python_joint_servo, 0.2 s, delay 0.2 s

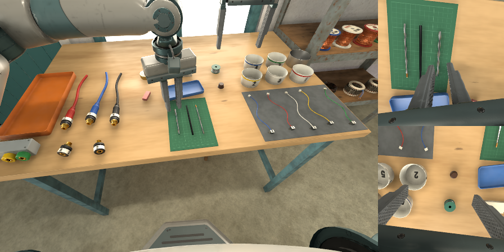R joints 110 31 -96 77 -74 97 -134, 691 -212 168, 0 0 -100, 0 100 0, 128. L joints 99 20 -89 111 99 -91 -71, 512 20 68, 0 1 -100, -31 95 0, 24. Torso joints 535. Camera 131 -6 452, 61 -4 -79, -6 -100 0
right.servo_j([1.917, 0.535, -1.682, 1.342, -1.299, 1.701, -2.334])
right.gripper.move(0.128)
left.servo_j([1.731, 0.351, -1.548, 1.932, 1.730, -1.596, -1.241])
left.gripper.move(0.024)
torso.move(0.535)

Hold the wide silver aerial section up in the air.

left.servo_j([1.680, 0.339, -1.556, 1.946, 1.679, -1.578, -1.431])
